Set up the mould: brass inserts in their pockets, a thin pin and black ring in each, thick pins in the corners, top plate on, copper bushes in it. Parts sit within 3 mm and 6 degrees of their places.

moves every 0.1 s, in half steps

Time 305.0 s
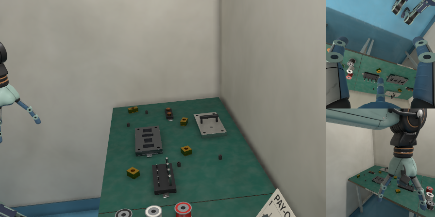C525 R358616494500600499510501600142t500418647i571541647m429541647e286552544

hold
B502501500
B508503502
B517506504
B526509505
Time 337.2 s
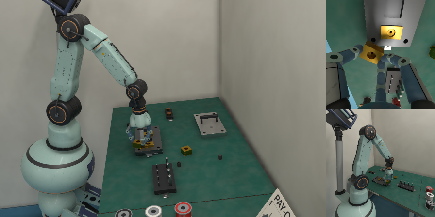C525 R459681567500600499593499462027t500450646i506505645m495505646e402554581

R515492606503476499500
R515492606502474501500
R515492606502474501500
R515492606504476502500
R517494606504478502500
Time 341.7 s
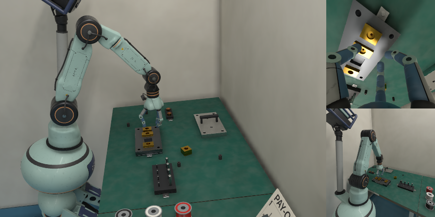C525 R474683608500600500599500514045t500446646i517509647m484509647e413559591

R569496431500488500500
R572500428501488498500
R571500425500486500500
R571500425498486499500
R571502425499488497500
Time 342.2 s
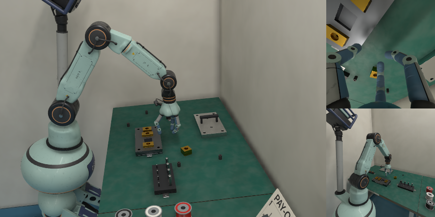C525 R493682587499600501597501526045t500446646i517510647m484509647e424565586

R571502425499488497500
R571504427498488499500
R565506436498488499500
R554510446499488497500
R537512463501488498500
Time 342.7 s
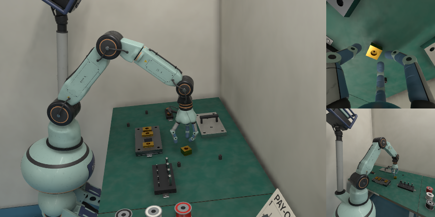C525 R509684570500600500593500537045t500446646i517510647m484509647e436574579

R520514478501490498500
R508510490
R503504497
hold
hold
R498510499
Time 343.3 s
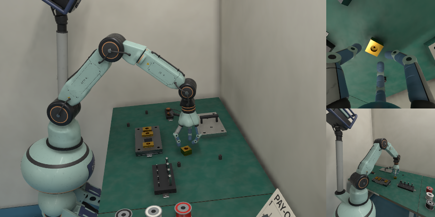C525 R511686568500600501592500540045t500446646i517510647m484509647e438577578

R498520499
R500530500
R500534500
R500530500
R500520500
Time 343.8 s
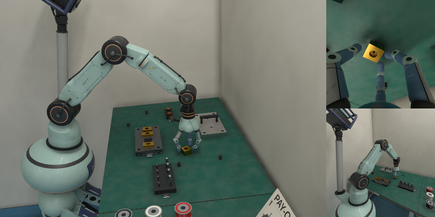C525 R511693568500600501592500540045t500446646i517510647m484509647e441580577

hold
R500502500
hold
hold
R500504500t500506501i495497500m505497500
R500506500
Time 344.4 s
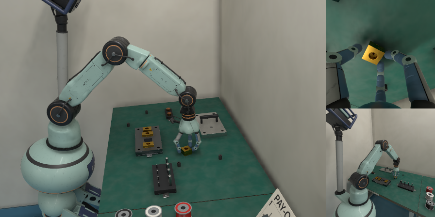C525 R511695568500600501592500540040t500449647i515508647m486508647e442580577

Rt500505500i495497500m505497500
Rt500505500i495497500m505497500
Rt500505500i495497500m505497500
Rt500505500i499499499m506497499
Rt500501500m506496499
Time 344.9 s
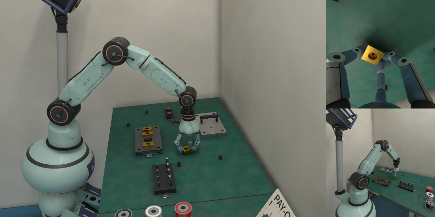C525 R511695568500600501592499540029t500455647i510506647m492506648e442580577

Rt500504499i494496497m505496497
Rt500510498i486491493m510492493
Rt500517496i481488488m516488487
Rt500518496m516488487
Rt500518496i484489489m516488488
Ri485489489
R500498500
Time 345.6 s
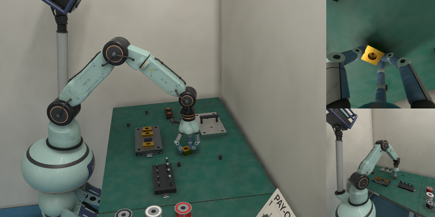C525 R511695568500600501592499540023t500456646i506504646m495504646e442580577

R500492500
R497484501498502499500
R492474503498506499500
R484468508500508500500i486488490m515488488
R465466518499510502500
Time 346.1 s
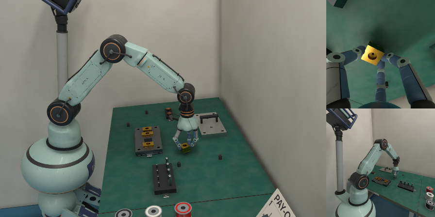C525 R509691568501600500593499536023t500456647i506504646m495504646e439577578

R446466528499512502500
R427468537499514502500
R419474540500514500500
R414478543500514500500m514487489
R411480544501514503500
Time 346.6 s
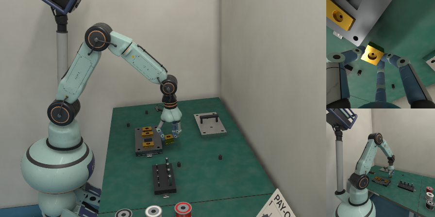C525 R490683578501600499597499525023t500456647i506504646m494504646e423564583

R411482544501514503500i483489487m518489487
R416488542501514503500
R427502537501512503500
R443516529499512502500
R467524517499512502500i483489488
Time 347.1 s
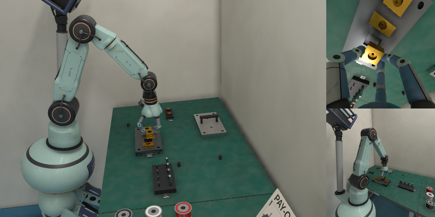C525 R469683589501600500599499512023t500456647i505504645m494504646e409557586

R484524507501510503500
R495514502501506503500
hold
hold
hold
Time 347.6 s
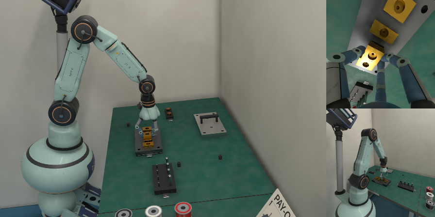C525 R467686590500600500600500507023t500456647i505504646m494504646e411558586

R500504500501500503500
R502508501503498503500
R502508501
R500506500
R500508500
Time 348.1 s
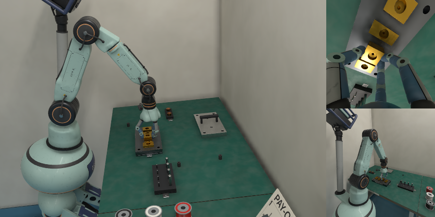C525 R468689590499600501600501508023t500456647i505504646m494504646e413559586

R500510500
R500512500
R500514500
Rm518489487
R499504502
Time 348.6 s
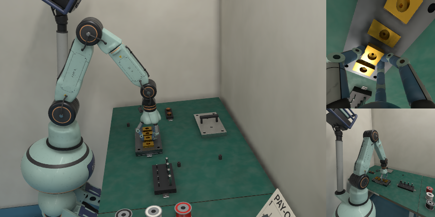C525 R468691590498600501600501508023t500456647i505504646m494504646e415560586

hold
hold
Rt500486500i505501500m496502500
hold
Rt500486499i504502500m496502500
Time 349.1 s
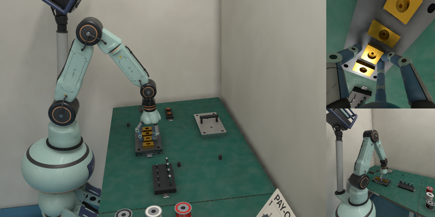C525 R468691590499600501600501508032t500447647i508505645m492505646e415560586

Rt500486499i504502500m495502500
Rt500492500i505502500
Rm496502500
Rt500498501i505503501m495503501
Ri506504501m494503501
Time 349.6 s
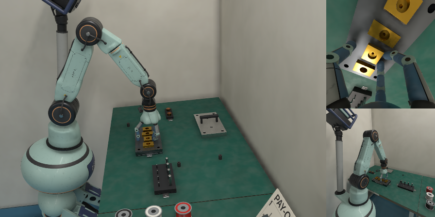C525 R468691590499600501600501508050t500434647i514508646m486508646e415560586

Rm494503501
R500502500m494503501
Rm494503501
Rm493504501
R500500500t500513500i497498501m503498501
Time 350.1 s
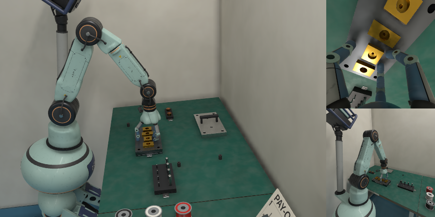C525 R468691590499600501600501508057t500434647i518511646m481511646e415560586

R500490500t500519500m503498501
R501480498t500517499i496497500
R500472494t500512499m504498499
R502466484500502500500t500512500m503499500
R507468457500504500500t500512500m502499500
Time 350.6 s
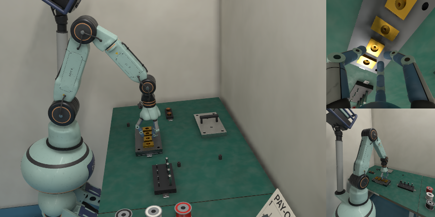C525 R468685588499600501600501507033t500459647i514508647m486508647e411558585

R508474432500504500500t500512500
R510482411500504500500t500512500
R513488399498504499500t500512500
R513492393498504499500t500512500
R512496395498504499500t500512500
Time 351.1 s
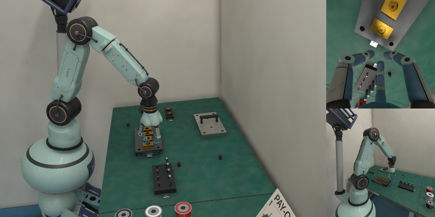C525 R471680562500600502600500503020t500478647i514508647m486508647e410558580

R514496398498504499500t500503499i495497498m505497498
R514498398496504498500t500504500i499500500m501500500
R512500406496504498500t500504498i495497497m505497497
R509504419497504501500t500510496i490495494m509495494
R506510442497504501500t500501500i499500500m500500499
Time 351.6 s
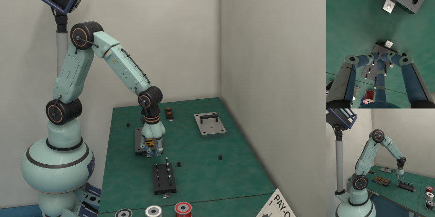C525 R473680537500600501600500499003t500487644i507504643m493504643e416561571

R505514465498504499500t500502499i498499499m502499499
R502510486t500504498i495497497m506497497
R502504496t500498502i506503503m495503503
hold
hold
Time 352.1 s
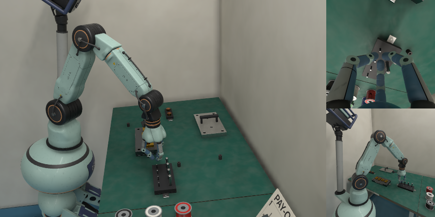C525 R474682534500600500600500498012t500485646i512506646m489506646e418563569

R500510500
R498520499
R498530499
R500532500
R499528502
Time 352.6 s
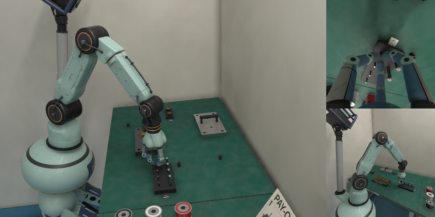C525 R474689534500600500600500498015t500484647i514507647m487507646e421565567

R500520500
R500510500
hold
hold
R500502500t500506500i495498500m504498500
R500504500
